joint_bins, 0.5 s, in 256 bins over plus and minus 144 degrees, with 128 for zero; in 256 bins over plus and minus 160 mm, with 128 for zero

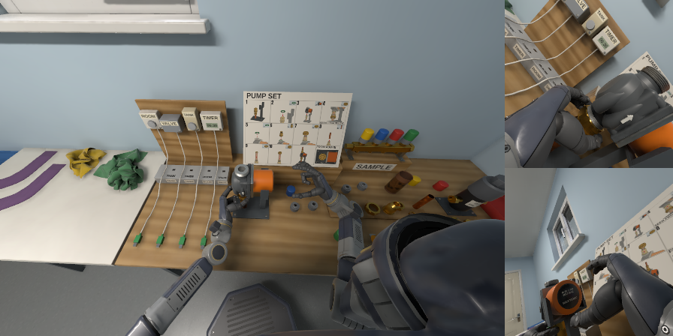R joints 90 12 -54 70 126 -91 -52, 421 -265 200, 27 96 0, 68 -19 71, 89, tips 15 -5 124, 24 99 125, 6 98 126, -10 40 66, -21 39 59. L joints 74 12 -125 84 71 25 31, 472 -78 129, 44 -90 0, -90 -44 0, 49, tips 16 -16 124, 23 -81 126, 5 -79 125, -10 -43 56, -22 -42 51. Torso joints 684. Base. Head -14 49. Camera 109 -23 693, 64 -16 -75, -25 -97 0

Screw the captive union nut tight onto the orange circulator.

128 128 128 128 128 128 128 235 128 128 128 128 128 128 128 128 128 128 128 128 128 128 128 124 107 134 117 126 155 116 90 128 128 128 128 128 128 128 128 128 128 128 128 128 128 128 128 128 128 128 128 128
